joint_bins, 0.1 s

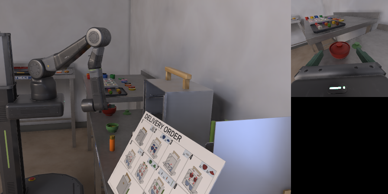R joints 38 71 101 80 76 8, 421 -23 848, 49 84 -26, 87 -50 1, 110. Torso joints 508. Base. Camera 226 -1624 1306, 27 93 -24, 96 -27 3

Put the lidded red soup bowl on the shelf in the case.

122 132 126 134 127 126 255 128 128 128 128
